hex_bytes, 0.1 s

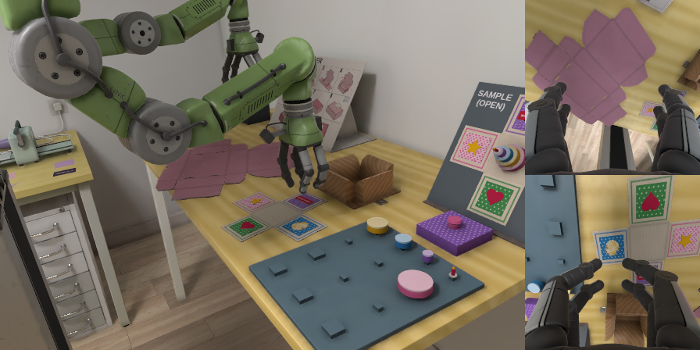R 51 370 807, 0 100 -1, -52 1 85, 28, tips 19 -22 147, 18 22 146, -18 22 147, -18 -22 147. L -71 227 1213, 0 100 0, 73 0 -69, 126, tips 18 74 147, 18 -74 147, -18 -74 147, -18 74 147. Base. Camera 476, -4 39 92, 99 10 0

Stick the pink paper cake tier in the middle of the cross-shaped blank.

80D8097F88067F8800C6E8008008008008008008008008008008008007F47F27FA7F88078000008008008008008008008008008008008008008967BA800
